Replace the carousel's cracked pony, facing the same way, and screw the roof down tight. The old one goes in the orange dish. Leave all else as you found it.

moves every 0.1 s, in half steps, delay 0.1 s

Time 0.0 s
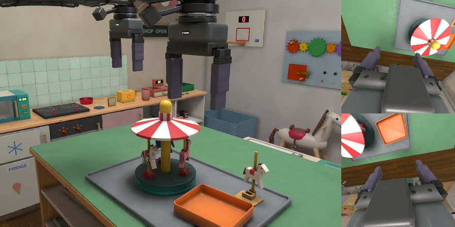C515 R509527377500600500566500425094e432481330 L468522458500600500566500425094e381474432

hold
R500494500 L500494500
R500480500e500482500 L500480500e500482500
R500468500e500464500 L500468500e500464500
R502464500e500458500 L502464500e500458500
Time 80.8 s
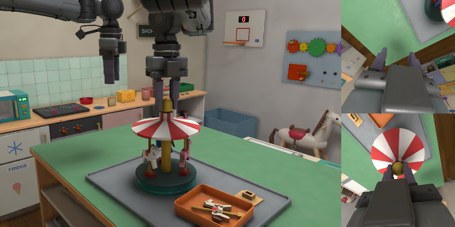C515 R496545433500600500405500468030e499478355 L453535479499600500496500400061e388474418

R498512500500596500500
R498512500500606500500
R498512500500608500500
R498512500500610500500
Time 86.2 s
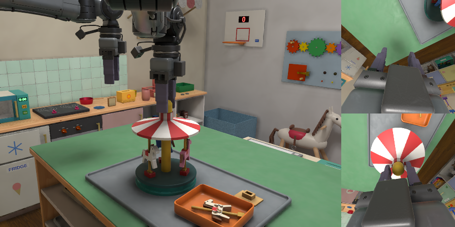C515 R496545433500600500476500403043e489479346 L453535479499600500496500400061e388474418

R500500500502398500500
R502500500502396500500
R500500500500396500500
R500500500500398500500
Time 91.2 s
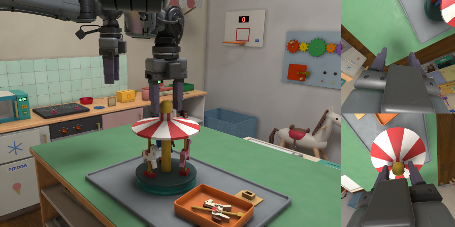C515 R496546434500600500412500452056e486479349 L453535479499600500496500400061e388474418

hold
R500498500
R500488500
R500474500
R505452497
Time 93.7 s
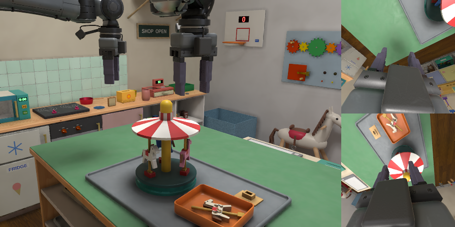C515 R511531417500600500412500453056e500477333 L453535479499600500496500400061e388474418

done
